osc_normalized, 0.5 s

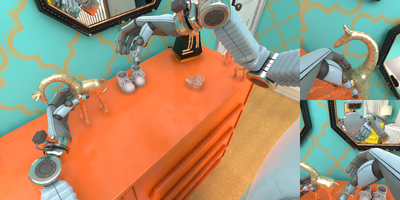R 522 -53 1097, 4 65 -76, 100 -3 3, 64, tips 16 49 128, 25 129 127, 7 129 128, -12 130 123, -28 132 107. L 599 100 993, 5 -99 12, -100 -4 6, 36, tips 16 -65 128, 24 -120 127, 6 -114 127, -11 -114 123, -27 -121 106. Camera 122 201 1358, 57 -45 -69, -67 -74 -7

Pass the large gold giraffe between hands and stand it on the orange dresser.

[0.000, 0.000, 0.000, 0.000, 0.000, 0.000, -0.19, 0.000, 0.000, 0.000, 0.000, 0.000, 0.000, 0.000, 0.000, 0.000, 0.000, 0.000, 0.000, 0.000, 0.000, 0.000, -0.012, -0.013, -0.118, -0.025, -0.036, 0.000, 0.62, 0.000, 0.000, 0.000, 0.000, 0.000, 0.000, 0.000, 0.000, 0.000, 0.000, 0.000, 0.000, 0.000, 0.000, 0.000]
